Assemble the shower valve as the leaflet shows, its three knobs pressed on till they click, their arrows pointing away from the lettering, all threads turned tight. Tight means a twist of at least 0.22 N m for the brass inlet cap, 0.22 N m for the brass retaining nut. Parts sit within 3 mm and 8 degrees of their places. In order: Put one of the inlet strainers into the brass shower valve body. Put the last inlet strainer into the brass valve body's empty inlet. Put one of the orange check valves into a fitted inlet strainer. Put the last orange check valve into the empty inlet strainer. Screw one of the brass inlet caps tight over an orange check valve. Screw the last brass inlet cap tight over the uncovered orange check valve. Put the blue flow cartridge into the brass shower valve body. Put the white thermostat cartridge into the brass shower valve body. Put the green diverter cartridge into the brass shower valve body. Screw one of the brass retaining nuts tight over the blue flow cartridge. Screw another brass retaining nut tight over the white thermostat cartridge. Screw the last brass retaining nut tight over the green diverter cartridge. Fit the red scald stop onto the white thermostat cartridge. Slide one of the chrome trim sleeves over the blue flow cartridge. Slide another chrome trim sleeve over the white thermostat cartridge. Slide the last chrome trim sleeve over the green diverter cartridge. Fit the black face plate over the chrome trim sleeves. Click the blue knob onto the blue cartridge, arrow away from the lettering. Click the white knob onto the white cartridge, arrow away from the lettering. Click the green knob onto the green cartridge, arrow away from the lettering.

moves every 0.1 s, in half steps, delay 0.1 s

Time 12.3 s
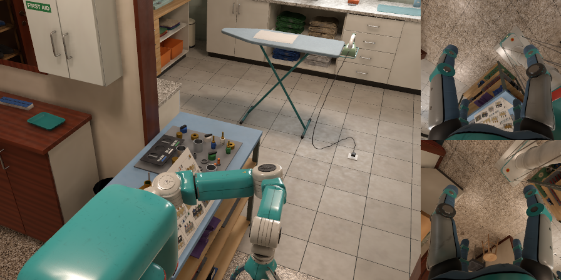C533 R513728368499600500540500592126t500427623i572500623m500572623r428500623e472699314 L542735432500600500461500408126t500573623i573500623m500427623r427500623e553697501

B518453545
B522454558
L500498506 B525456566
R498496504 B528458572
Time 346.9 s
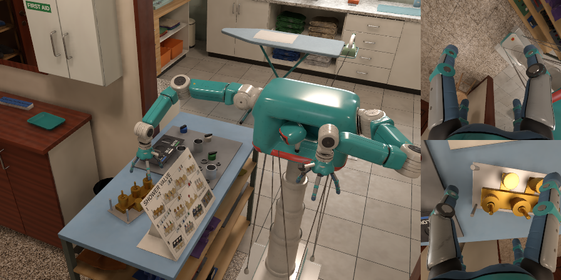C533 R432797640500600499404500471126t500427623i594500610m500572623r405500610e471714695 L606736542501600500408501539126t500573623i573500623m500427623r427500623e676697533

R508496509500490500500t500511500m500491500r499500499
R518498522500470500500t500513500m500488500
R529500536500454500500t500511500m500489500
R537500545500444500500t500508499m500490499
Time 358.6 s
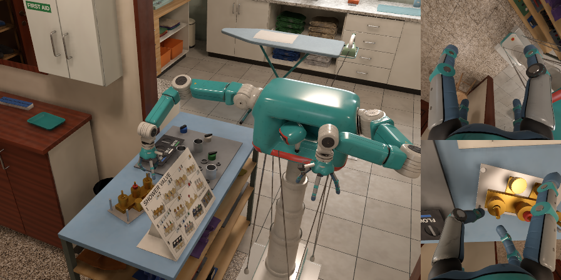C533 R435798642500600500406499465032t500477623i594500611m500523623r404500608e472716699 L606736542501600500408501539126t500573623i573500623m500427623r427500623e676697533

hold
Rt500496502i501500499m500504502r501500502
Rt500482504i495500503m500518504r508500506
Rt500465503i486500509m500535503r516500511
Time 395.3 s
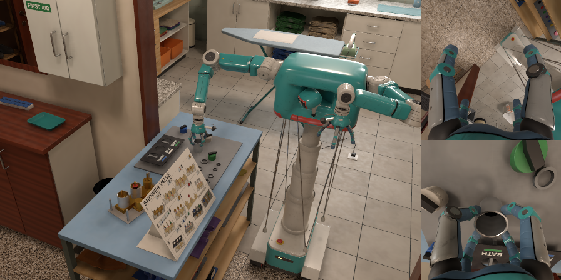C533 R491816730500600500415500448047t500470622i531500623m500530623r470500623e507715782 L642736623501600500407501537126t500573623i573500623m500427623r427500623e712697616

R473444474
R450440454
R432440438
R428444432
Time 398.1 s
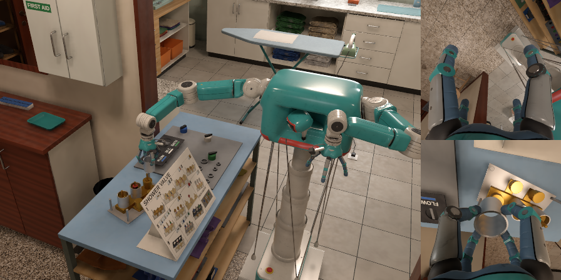C533 R434786640500600501415500447047t500470622i531500623m500530623r470500623e477724697 L618736565501600500407501537126t500573623i573500623m500427623r427500623e688697557

hold
hold
hold
hold
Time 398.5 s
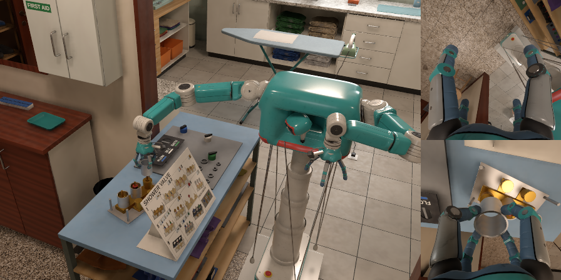C533 R433786637500600500415500447047t500470622i531500623m500530623r470500623e476724694 L618736563500600500407501536126t500573623i573500623m500427623r427500623e688697555

hold
hold
hold
hold
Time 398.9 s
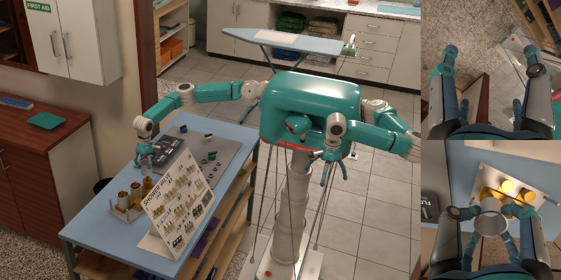C533 R433786637500600500415500447047t500470622i531500623m500530623r470500623e476724694 L618736562501600500407501536126t500573623i573500623m500427623r427500623e688697555

hold
hold
R498512512
R497528522
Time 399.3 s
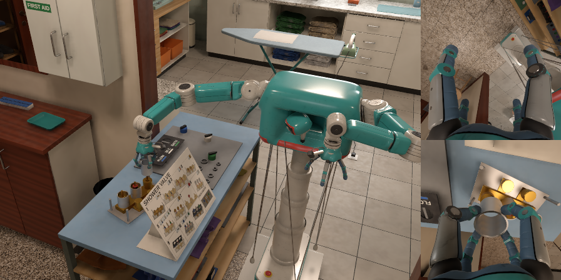C533 R433786637500600500415500447047t500470622i531500623m500530623r470500623e476724695 L618736563501600500407501536126t500573623i573500623m500427623r427500623e688697556

R498544518
R500550506
R499542502
R500526500
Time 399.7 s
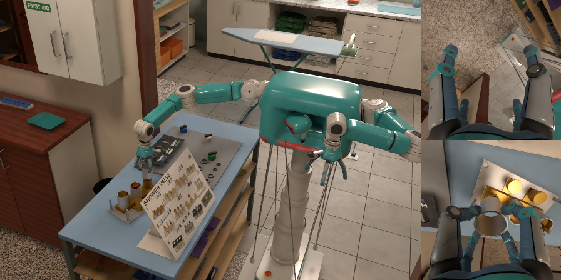C533 R432796640500600500415500447047t500470622i531500623m500530623r470500623e477729695 L618736563501600500407501536126t500573623i573500623m500427623r427500623e688697556

R499520502
R501522503
R502526501
R502528501
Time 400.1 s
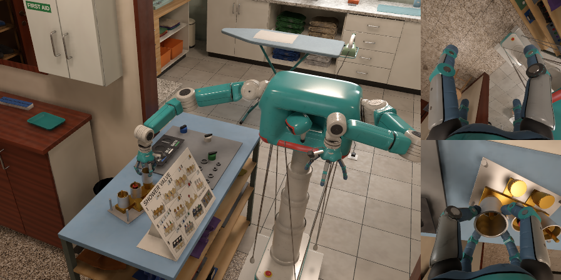C533 R432802640500600500415500447047t500470622i531500623m500530623r470500623e478732693 L618736563501600500407501536126t500573623i573500623m500427623r427500623e688697556

R500528500
R501526503
R501524503500500500500
R501524503
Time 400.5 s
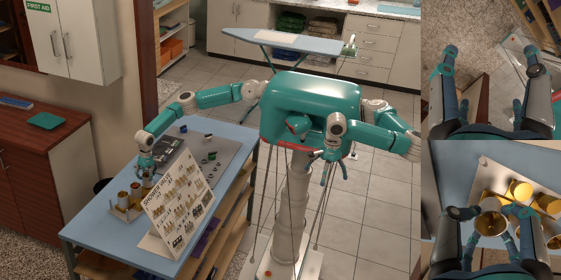C533 R432808640500600500415500447047t500470622i531500623m500530623r470500623e478735692 L618736563501600500407501536126t500573623i573500623m500427623r427500623e688697556

R499514502
hold
hold
R502498501
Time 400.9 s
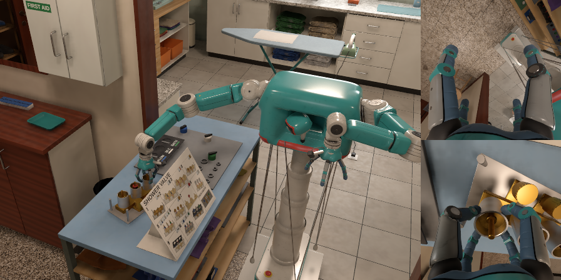C533 R432811640500600500415500447047t500470622i531500623m500530623r470500623e479737691 L618736563501600500407501536126t500573623i573500623m500427623r427500623e688697556

hold
Rt500508498i488500497m500488497r512500497
Rt500499500i499500500m500499500r501500500
Rt500499500i501500500m500501500r499500500
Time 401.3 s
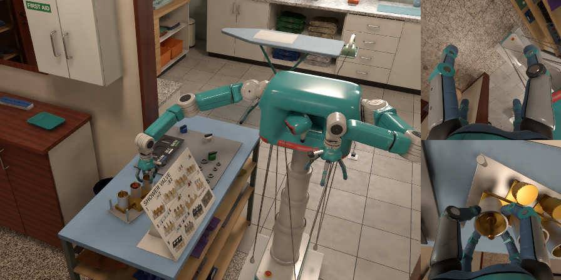C533 R432811640500600500415500447048t500469623i531500623m500531623r469500623e479737691 L618736563501600500407501536126t500573623i573500623m500427623r427500623e688697556

Rt500498500i502500500m500502500r498500500
Rt500497500i503500500m500503500r497500500
Rt500495500i505500500m500505500r494500500
Rm500505500r495500500
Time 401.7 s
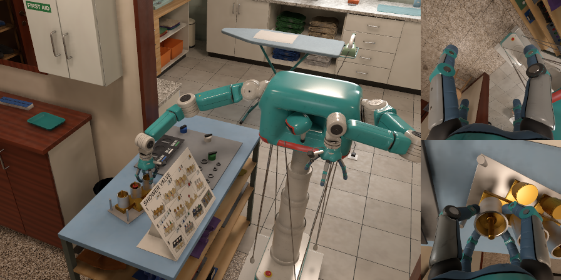C533 R432811640500600500415500447054t500466623i534500623m500534623r466500623e479737691 L618736563501600500407501536126t500573623i573500623m500427623r427500623e688697556

Rt500497500
hold
Ri501500500
R499484502
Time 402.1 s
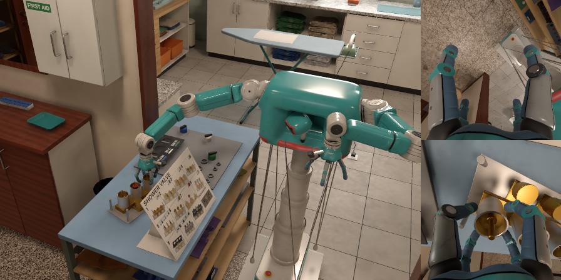C533 R432811640500600500415500447062t500462623i537500623m500538623r462500623e479737691 L618736563501600500407501536126t500573623i573500623m500427623r427500623e688697556

R499462502
R503442516500508500500
R508432540500520500500
R512446573500536500500
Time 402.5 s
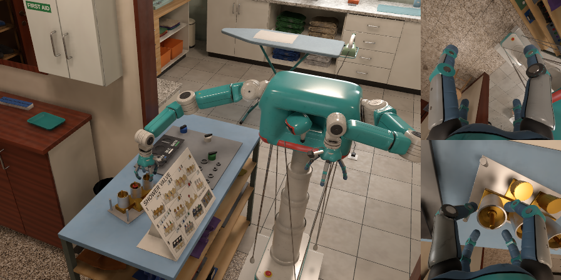C533 R433803642500600500413500451062t500462623i538500623m500538623r462500623e478730698 L618736563501600500407501536126t500573623i573500623m500427623r427500623e688697555

R517472607498552499500e508430595
R520490625498562499500e515416594
R521494627498564499500e516386566 Le500502500
R523496623500564500500e517370531
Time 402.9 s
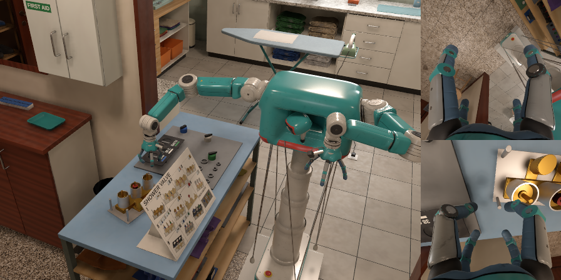C533 R436798665500600500401500489062t500462623i538500623m500538623r462500623e480711716 L618736563501600500407501536126t500573623i573500623m500427623r427500623e688697555

R520496618500560500500e515380499
R517498602498552499500
R512498578500538500500
R509498549500524500500
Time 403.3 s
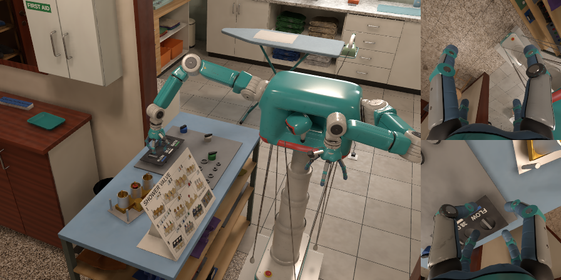C533 R440798689500600500405500531062t500462623i538500623m500538623r462500623e483689712 L618736563501600500407501536126t500573623i573500623m500427623r427500623e688697555

R505498523500512500500
R502498507
hold
hold
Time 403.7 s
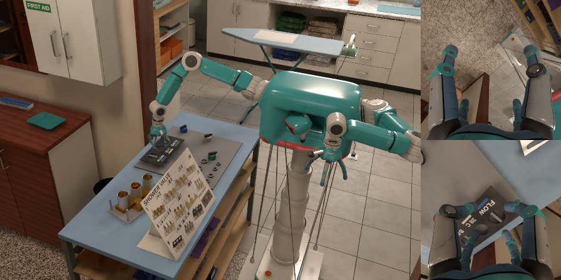C533 R441798693500600500408499538062t500462623i538500623m500538623r462500623e483688711 L618736563501600500407501536126t500573623i573500623m500427623r427500623e688697555

Rt500498501i503500501m500501501r497500501
Rt500491503i516500502m500509502r484500502
Rt500481503i531500499m500521502r469500499
Rt500473500i543500492m500529500r457500492
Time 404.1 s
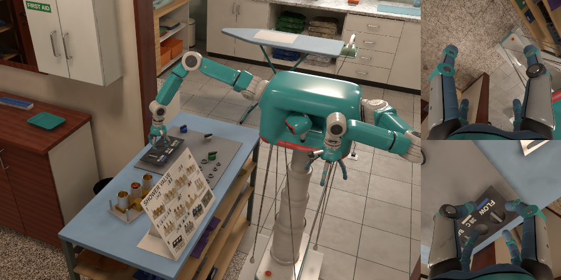C533 R441798693500600500408500538074t500456625i547500625m500543625r453500625e483688711 L618736563501600500407501536126t500573623i573500623m500427623r427500623e688697555

Rt500476498i539500487m500526498r461500487
Rt500485497i525500488r474500488
Rt500493498i512500492r487500492
Rt500497499i508500494m500502499r492500494
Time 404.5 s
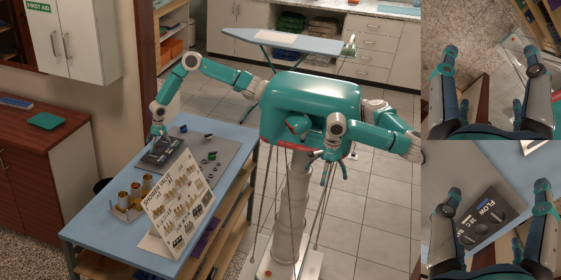C533 R441798693500600500408500538126t500429624i589500614m500572624r409500613e483688711 L618736563501600500407501536126t500573623i573500623m500427623r427500623e688697555

hold
R501498503i504500497 B497500501
B485500501
B470500501
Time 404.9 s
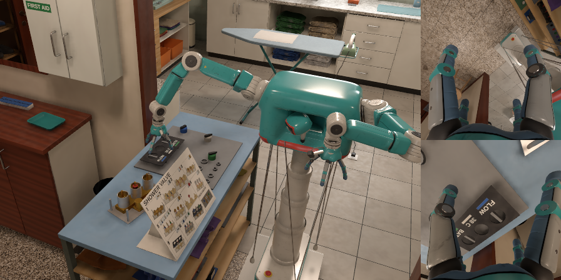C533 R441798694500600501408500538126t500427623i596500608m500573623r404500609e484688714 L618736563501600500407501537126t500573623i573500623m500427623r427500623e689697558

B458500501
B452500501
B454500501
B463500501
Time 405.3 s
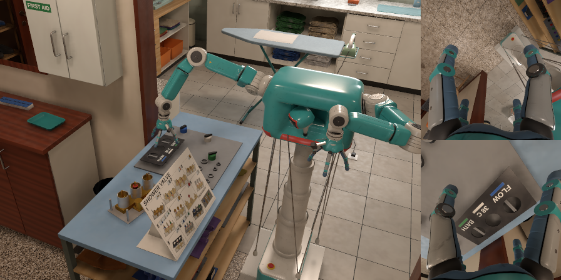C533 R448798710500600500408500538126t500427623i597500608m500573623r404500609e489688727 L624736579500600500407501537126t500573623i573500623m500427623r427500623e694697571

R497498495 B477500501
hold
hold
hold
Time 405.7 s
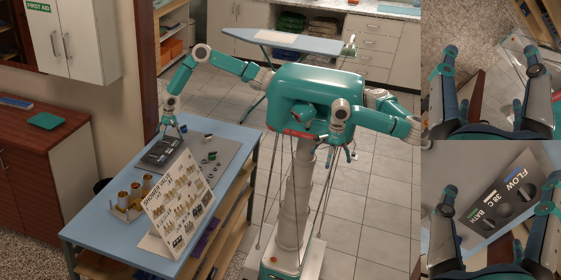C533 R452798719500600500408500538126t500427623i597500608m500573623r404500609e493688737 L628736589500600500407501537126t500573623i573500623m500427623r427500623e698697581

hold
hold
hold
hold
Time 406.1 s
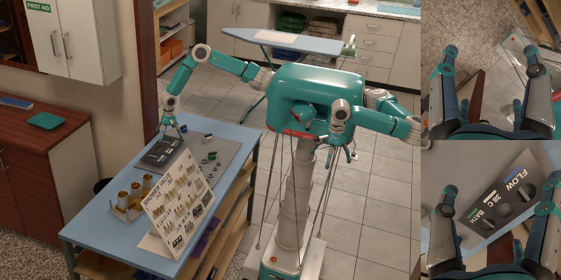C533 R451798719500600500408500538126t500427623i597500608m500573623r404500609e493688737 L628736589500600500407501536126t500573623i573500623m500427623r427500623e698697581

hold
hold
hold
R500516500t500509500m500491500
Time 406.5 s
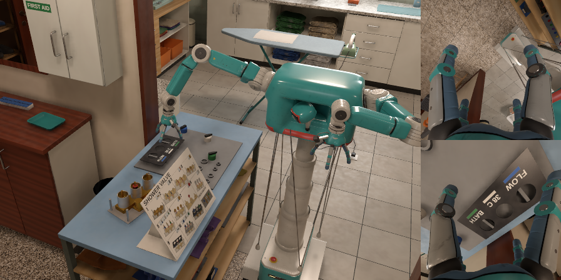C533 R451798719500600500408500538126t500427623i597500608m500573623r404500609e493688737 L628736588501600500407501536126t500573623i573500623m500427623r427500623e698697581

R498536499t500513500m500488500
R497558503t500512500m500489500
R497572501t500508500m500489500
R501564498500498500500t500506500m500489500
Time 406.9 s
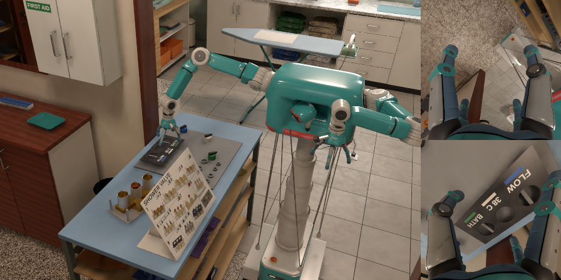C533 R451807718500600500407500538107t500440623i597500608m500560623r404500609e493704747 L628736588501600500407501536126t500573623i573500623m500427623r427500623e698697581

R501544496t500505500m500489500
R502520501t500505500m500490500
R501504503t500506500m500496500
Rt500508500m500496500
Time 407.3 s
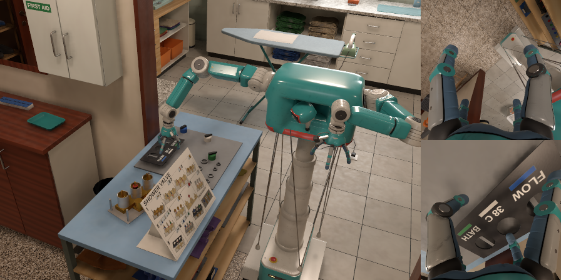C533 R451816718500600500407500537087t500447623i597500608m500548624r404500609e493711748 L628736588501600500407501536126t500573623i573500623m500427623r427500623e698697581

Rt500499500m500498500
Rt500501500i499500501m500490499r501500500
R500498500i499500500m500499500r500500499
Rt500504500r499500499
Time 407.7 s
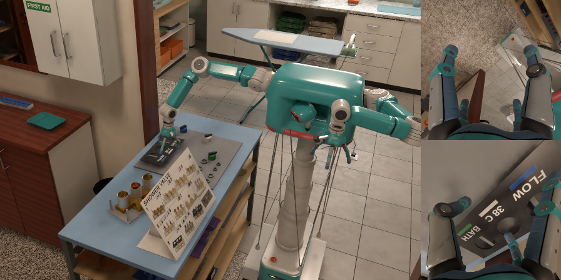C533 R451816718500600500407500537081t500450624i596500608m500544623r405500609e493711748 L628736588501600500407501536126t500573623i573500623m500427623r427500623e698697581

R500508500501502504500t500504500m500503500
R500528500504502512500m500494499r500500501
R501538498504502512500t500509499i501500500m500484497r504500504
R499534497502500507500t500501500i503500497m500502500r501500500
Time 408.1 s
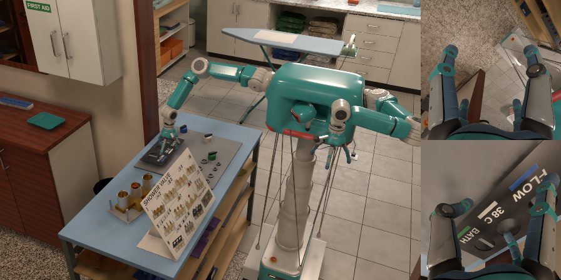C533 R451820718495600502407494538073t500455623i592500612m500541623r403500608e493715748 L628736588501600500407501536126t500573623i573500623m500427623r427500623e698697581

R500528500501500503500t500499500
R502524501i503500497r498500498
R500516500r498500498
R501508503i501500500r501500501
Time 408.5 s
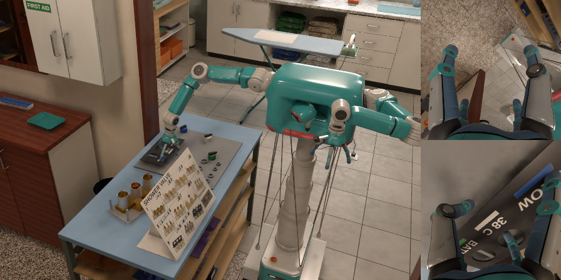C533 R451826717493600503408492538074t500456623i595500609m500543623r406500610e493720748 L628736588501600500407501536126t500573623i573500623m500427623r427500623e698697581

Ri499500501r501500501
Rt500504500i499500501m500496500r499500499
Rt500512500i499500501m500488500
Rt500512500m500488500
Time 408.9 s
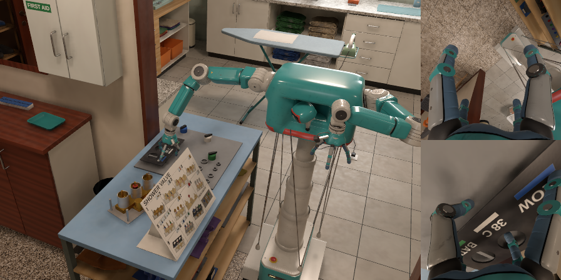C533 R450826717493600504408492538074t500456623i597500607m500544623r404500609e493721747 L628736588500600500407500536126t500573623i573500623m500427623r427500623e698697581

Rt500512500m500488500
Rt500504499m500495499
Rt500510496i495500504m500485495r502500502
Rt500518492m500473489r504500504
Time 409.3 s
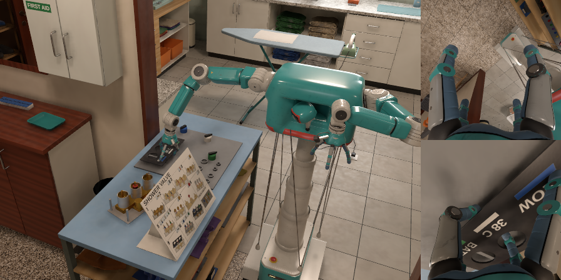C533 R450826717493600504408492538052t500468623i598500607m500533623r404500608e493721748 L628736588500600500407500536126t500573623i573500623m500427623r427500623e698697581

Rt500522490m500468485r507500506
Rt500521491r507500506
Rt500522491m500469485r507500506
hold
